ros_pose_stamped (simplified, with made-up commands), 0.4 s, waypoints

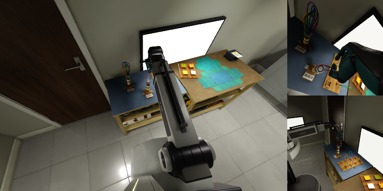R 653 77 283, -15 -6 -99, 97 17 -15, 1, tips 18 33 104, 18 62 104, 6 36 86, -9 31 78, -18 32 70. Base. Camera 24 166 892, 55 -4 -84, -8 -100 0
pose: {position: {x: 0.6535, y: 0.0767, z: 0.2827}, orientation: {x: -0.641, y: -0.763, z: 0.070, w: 0.037}}
gripper: {position: 0.0008}
thumb: {thumb_x: 0.0179, thumb_y: 0.0335, thumb_z: 0.1042}
index: {index_x: 0.0183, index_y: 0.0621, index_z: 0.1044}
middle: {middle_x: 0.0064, middle_y: 0.0365, middle_z: 0.0864}
ring: {ring_x: -0.0086, ring_y: 0.0313, ring_z: 0.0785}
little: {little_x: -0.0181, little_y: 0.0320, little_z: 0.0702}
base: {forward: 0.0000, left: 0.0000, turn_left: 0.000}

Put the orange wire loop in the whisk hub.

pose: {position: {x: 0.6743, y: 0.0255, z: 0.2840}, orientation: {x: -0.641, y: -0.763, z: 0.070, w: 0.036}}
gripper: {position: 0.0138}
thumb: {thumb_x: 0.0169, thumb_y: 0.0253, thumb_z: 0.1036}
index: {index_x: 0.0173, index_y: 0.0701, index_z: 0.1054}
middle: {middle_x: 0.0061, middle_y: 0.0363, middle_z: 0.0860}
ring: {ring_x: -0.0086, ring_y: 0.0312, ring_z: 0.0780}
little: {little_x: -0.0179, little_y: 0.0320, little_z: 0.0702}
base: {forward: 0.0000, left: -0.0001, turn_left: 0.000}
